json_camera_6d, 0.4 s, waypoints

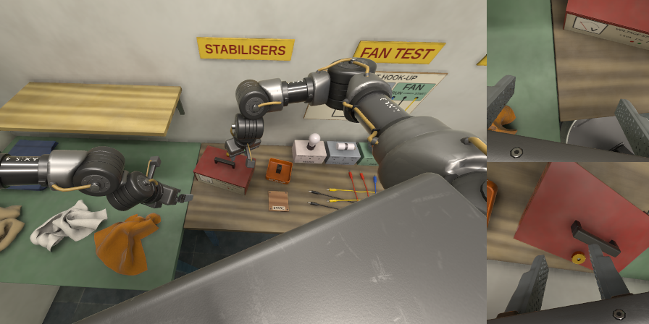R -16 -25 727, -14 36 92, -89 35 -28, 45. L -235 103 654, 14 17 98, 95 27 -18, 110. Base. Head -22 56. Camera 791, 0 -55 -83
{"right": {"position": [-0.016, -0.025, 0.727], "rotation": [0.423, 0.865, -0.269, -0.894, 0.352, -0.277], "gripper": 0.045}, "left": {"position": [-0.235, 0.103, 0.654], "rotation": [0.292, -0.949, 0.121, 0.946, 0.268, -0.181], "gripper": 0.110}, "base": [0.000, 0.000, 0.000], "head": [-0.376, 0.986]}

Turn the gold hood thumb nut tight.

{"done": true}
